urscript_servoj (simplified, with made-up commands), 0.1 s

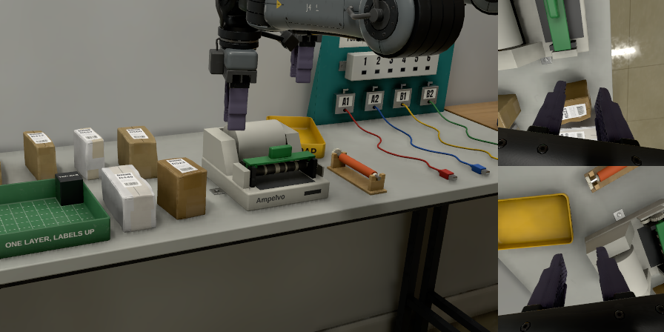R joints -1 -4 -7 95 -38 -96 -4, 406 -128 190, 0 0 -100, -75 66 0, 38. L joints -12 5 -18 104 3 -91 64, 343 152 167, 0 1 -100, -74 67 0, 38. Torso joints 653. Base. Camera -364 1026 510, 57 -74 -35, -78 -62 6
right: servoj([-0.0095, -0.0683, -0.1257, 1.6563, -0.6552, -1.6763, -0.0694])
right: rq_move(151)
left: servoj([-0.2099, 0.0800, -0.3204, 1.8203, 0.0587, -1.5941, 1.1088])
left: rq_move(153)
set_torso([0.653])
set_base([0.000, 0.000, 0.0000])

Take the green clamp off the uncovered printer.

right: servoj([-0.0431, -0.0723, -0.0349, 1.6866, -0.7444, -1.6726, -0.2219])
left: servoj([-0.1632, 0.0952, -0.5013, 1.7861, 0.1748, -1.5995, 1.3207])
set_base([0.000, 0.000, -0.0001])
